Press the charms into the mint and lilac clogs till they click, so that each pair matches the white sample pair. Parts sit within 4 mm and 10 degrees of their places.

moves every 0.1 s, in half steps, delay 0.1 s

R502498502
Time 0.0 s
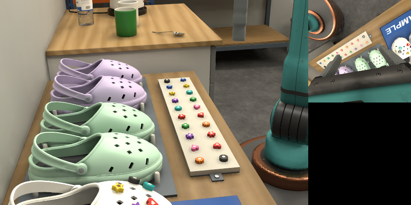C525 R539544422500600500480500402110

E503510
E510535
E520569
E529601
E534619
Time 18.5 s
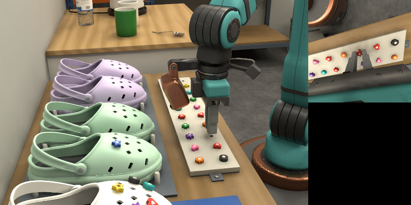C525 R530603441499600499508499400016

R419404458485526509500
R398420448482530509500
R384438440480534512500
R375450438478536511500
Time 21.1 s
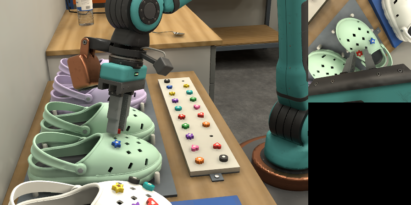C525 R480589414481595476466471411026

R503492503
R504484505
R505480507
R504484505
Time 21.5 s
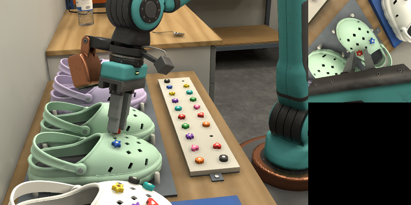C525 R480588414481595476466471410023

hold
hold
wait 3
R503496501500500500485
hold
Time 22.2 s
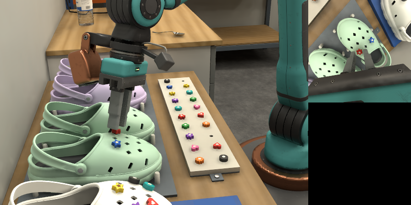C525 R481587414481595476466471410023

hold
hold
R503500501
R502508499
R499518498
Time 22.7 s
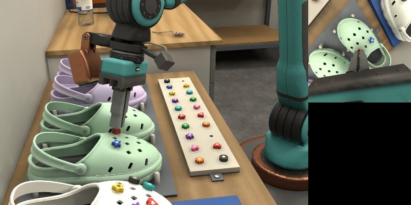C525 R481587414481595476466471410005

R499530496
R499532496
R499532498
hold
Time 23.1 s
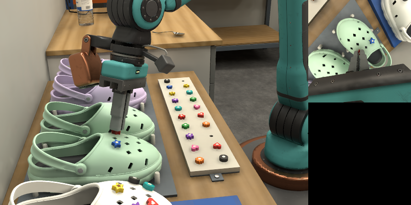C525 R481588414480595475466470411005

R499532498501500497500
hold
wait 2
R503492503
R511458511
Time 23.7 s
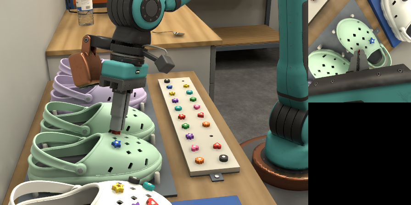C525 R481588414481595475467470411005

R532450535502506495500
R557458562503514492522
R580492585508522486500
R589518595512530482500
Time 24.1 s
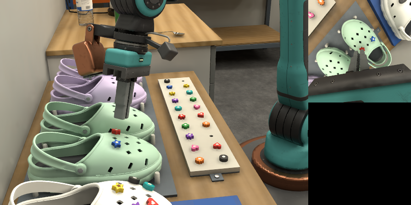C525 R484583418482596477463472411011

R595532601515534480500
R597538603517538480500
R597544600518538480500
R594550596518538480500
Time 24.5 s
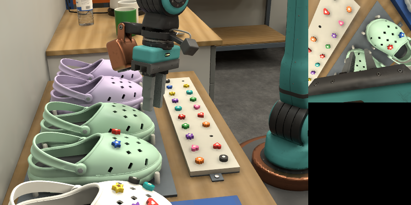C525 R500587435489598486444483419027

R581558584517532482500
R565560568514526488500
R542556543509518492500
R523544522507510496500
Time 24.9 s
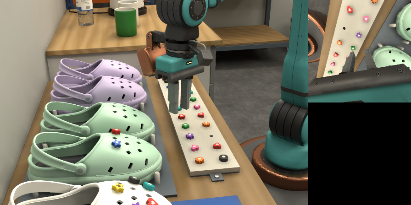C525 R514597450498600497428496431027

R510526509
R504512504
hold
hold
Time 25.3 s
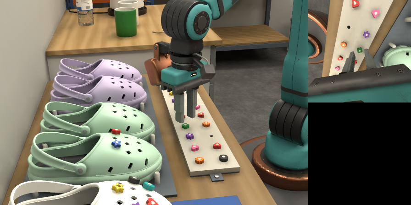C525 R517603452500600500425500434027

hold
R500514500
R501530499
R501532499
R503518500500500500473
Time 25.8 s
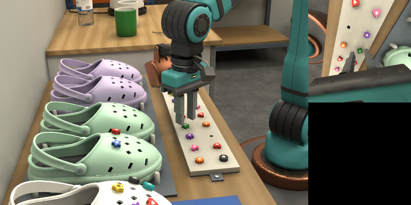C525 R517605452500600500425500434027

hold
hold
hold
R501494501
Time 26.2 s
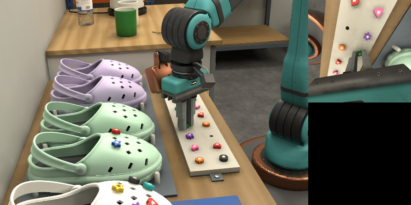C525 R517608452500600500425500434014

R500474500
R498446493502500504500
R487418467508498509500
R473404434514496518500
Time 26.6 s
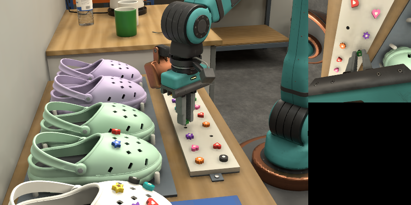C525 R516603452499600501425500434014

R457414401520494523500
R450432379524492527500
R443452369525492529500
R442464363526492530500
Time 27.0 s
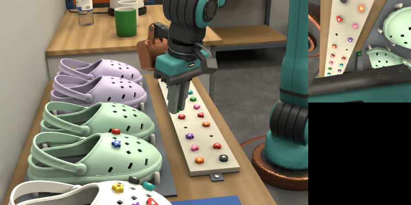C525 R509589435486598512428498431014

R437472361527492529500
R437480362526492528500
R437490374522494526500
R440500391518496522500
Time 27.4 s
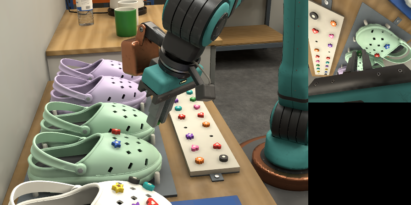C525 R498585412469591526431498427014

R451512428512498513500
R465520459508498509500
R481518488
R493508498
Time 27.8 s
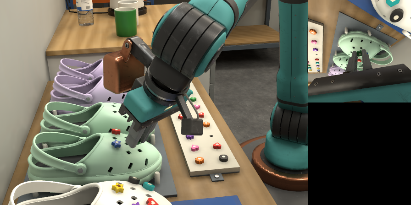C525 R490587399462586533432498426014

hold
hold
R497508503
R494516505
R491520508
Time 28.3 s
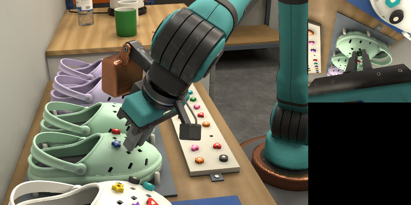C525 R489588399461586533433498426014

R494516508
hold
R504502504
hold
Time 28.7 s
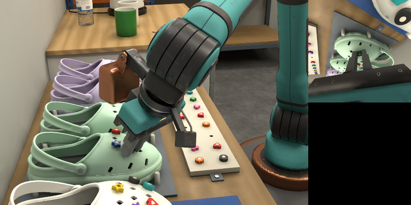C525 R488592400461586533433498426014

R504498502
hold
hold
R501496501500498500510
R501496501500498500507
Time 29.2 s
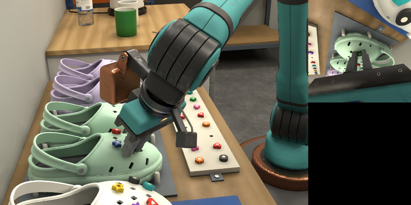C525 R488592400461586533433498426014

hold
hold
R503492500
R506484497
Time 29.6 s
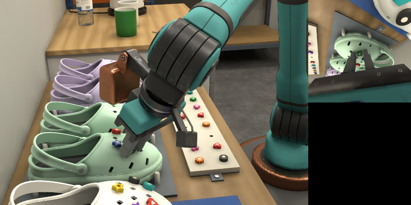C525 R488592400461586533433498425021

R507482496
R507486499
hold
hold
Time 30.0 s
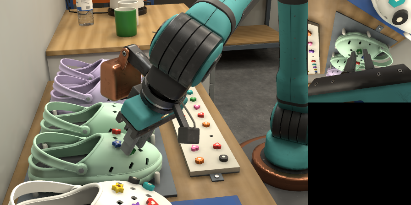C525 R489590400461586533433498425021

R501496501
hold
R501496501500500500486
hold
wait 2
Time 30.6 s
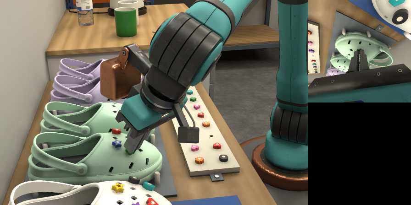C525 R489590400461586533433498425005

R501502501
R500508503499500501500
R497518505
R495528507
R494532508
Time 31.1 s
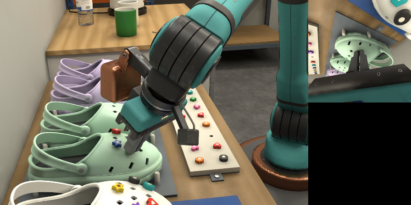C525 R488591400460586532433497425005

hold
R495532507
hold
hold
R504492499
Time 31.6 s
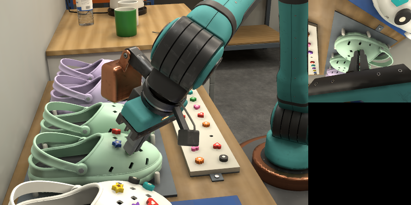C525 R488591400459585532434496425005

R514458495500498494500
R529450506506478486500
R545454524511456477523
R552482540517434467500
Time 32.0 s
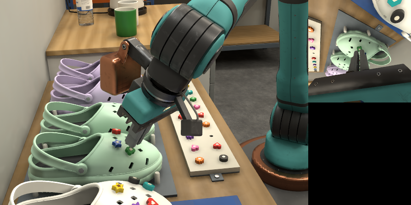C525 R490586400461587532438501422005

R548498542519422462500
R544506541521416460500
R540508539519414462500
R538510535517414462500
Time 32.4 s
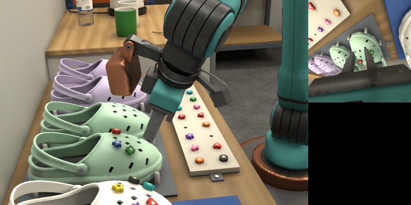C525 R498586407468591526481521404028

R536508534514412464500
R535510533513410466500
R535510534511410467500
R534510532510410470500
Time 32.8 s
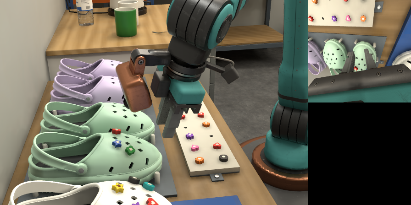C525 R504588412476595519537527411028

R533512532508410471500
R534512531505408472500
R535514533502406474500
R534514534501406476500
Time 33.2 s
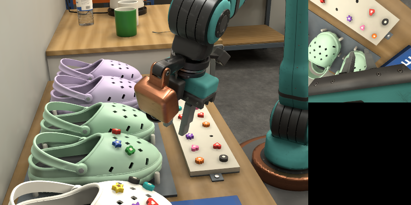C525 R510590418484598513581521445028

R533518534499406478500
R535524534498406479500
R535528533497408480500
R531536529494412482500
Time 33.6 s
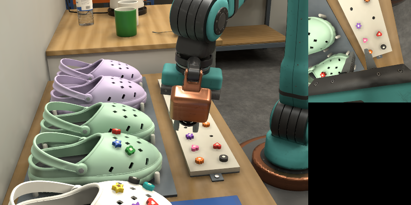C525 R516594423492600506600508498028

R527538525495422486500
R517538517494440489500
R512532510496458493500
R507520505497476497500
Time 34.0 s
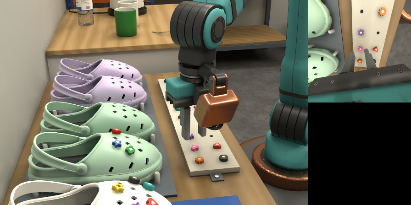C525 R519601427499600501592501540028

hold
hold
hold
hold
R500514500
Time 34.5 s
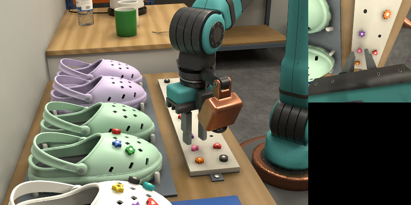C525 R520603427500600500588500547028

R498530499500498500500
R498532499
R500520500500498500473
R502504501500500500500
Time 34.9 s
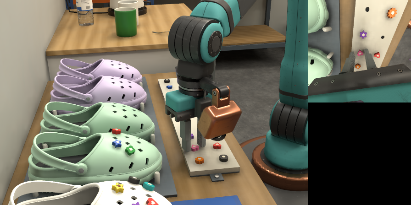C525 R519608427500600500588500548027

hold
hold
R501494503500502500500
R499474502497510501500
R497448501494524503500
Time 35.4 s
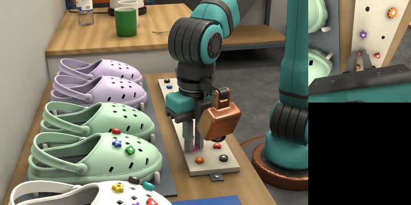C525 R519608427500600500588500548016

R489424499487550507500
R479416497483574507500
R465424495477590508500
R454436493474596506500
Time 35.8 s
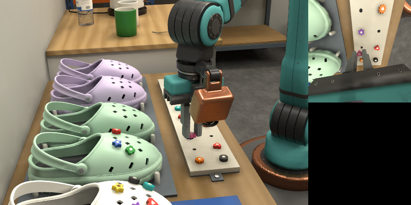C525 R518598427497600495597504525016

R449452492472596503500
R446458492470596501500
R443466490467596498500
R441472489465596495500
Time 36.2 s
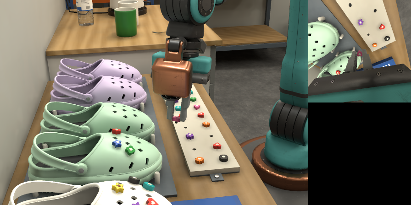C525 R509589425489598483594505467016

R435476488462594492500
R432482487462590488500
R430490484462584486500
R433500482464576487500
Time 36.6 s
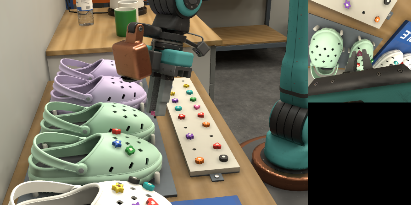C525 R498585423480594471562489422016

R448512482471560489500
R466518484479542492500
R484514490489522496500
R495506494
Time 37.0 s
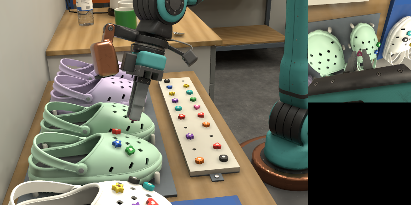C525 R488587420474590464527470408016

hold
hold
hold
R497506497
R494516492
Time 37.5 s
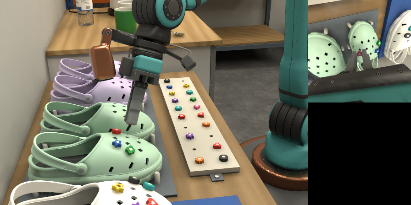C525 R487588419473589463523468408016

R492522490
R494518490
hold
hold
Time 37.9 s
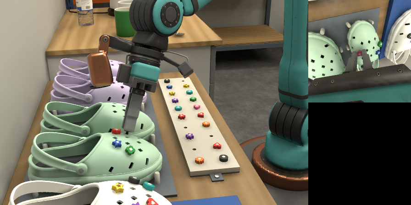C525 R485591418473589463523468408016

hold
R501498502500500502510
R501498502500500502507
R503496503
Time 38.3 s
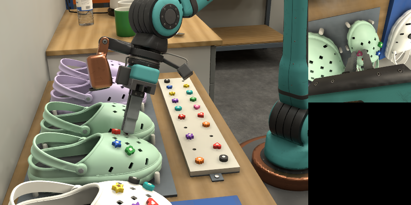C525 R485592417473589463523468408026

R505488503
R507482506
R507482506
hold
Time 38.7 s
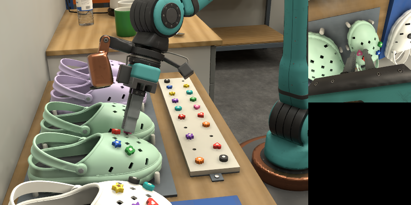C525 R486590418473589463523469408023

hold
hold
R501498502500498500485
hold
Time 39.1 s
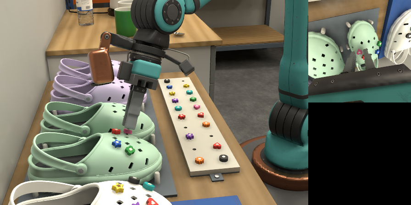C525 R486589418473589463523469408023

hold
R502496501
R502498501
R501504498
R499512498
R497524495
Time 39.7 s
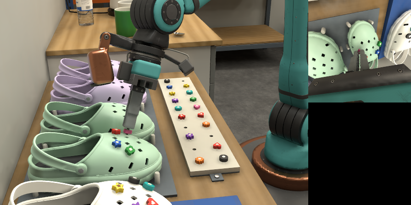C525 R486590418473589462524469408006

R497532495
R497534495
R497534495
hold
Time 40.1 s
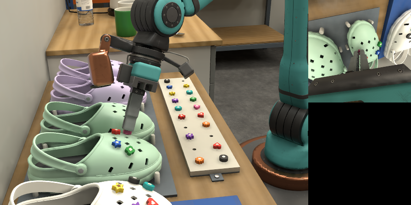C525 R485590418472588461524468409006

hold
R503494503
R514460510505500495500
R543454509510502492500
R577462506516502488521
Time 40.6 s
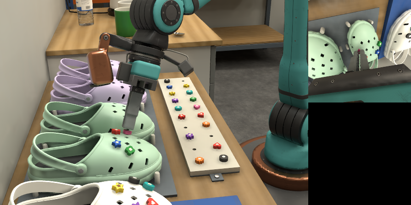C525 R486588418473589463524469408006

R606498496523504481500
R617524492533504475500
R624542487538506470500
R621552488541504470500
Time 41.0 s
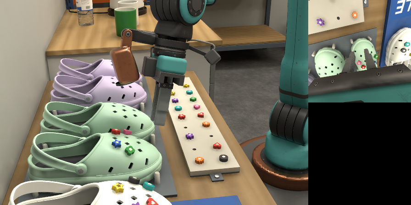C525 R503588417483596477519480404027

R602560489536504472500
R576564493528504478500
R547558495519504485500
R526544500511502492500
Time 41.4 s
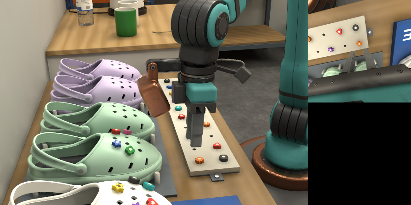C525 R519598415497600496514497401027

R512524502
hold
hold
hold
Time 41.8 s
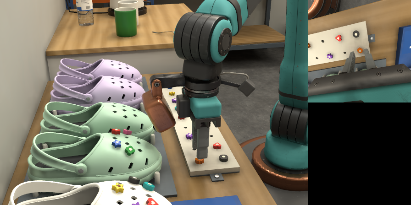C525 R521603415500600500514500401027

R500514500
R500530500500500498500
R500532500
R502520500500500500474
hold
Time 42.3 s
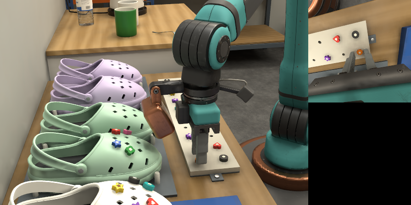C525 R521607415500600500514500401027

hold
hold
R502494500
R500476500
